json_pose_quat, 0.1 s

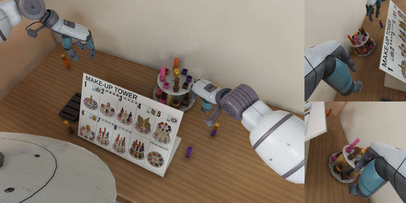R 704 -103 179, 24 8 -97, 56 80 20, 22, tips 21 28 153, 22 87 155, 9 54 93. L 661 382 287, 0 0 -100, -58 81 0, 17, tips 22 -32 153, 23 -84 155, 9 -54 92. Base. Camera 134 -163 923, 54 25 -80, 40 -91 -1
{"right": {"position": [0.704, -0.103, 0.179], "rotation": [0.103, 0.308, 0.943, 0.074], "gripper": 0.022, "thumb": [0.021, 0.028, 0.153], "index": [0.022, 0.087, 0.155], "middle": [0.009, 0.054, 0.093]}, "left": {"position": [0.661, 0.382, 0.287], "rotation": [0.002, 0.305, -0.952, 0.001], "gripper": 0.017, "thumb": [0.022, -0.032, 0.153], "index": [0.023, -0.084, 0.155], "middle": [0.009, -0.054, 0.092]}, "base": [0.000, 0.000, 0.000]}

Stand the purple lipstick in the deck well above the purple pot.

{"right": {"position": [0.657, -0.116, 0.160], "rotation": [0.068, 0.372, 0.924, 0.058], "middle": [0.009, 0.055, 0.092]}, "left": {"middle": [0.009, -0.055, 0.092]}}
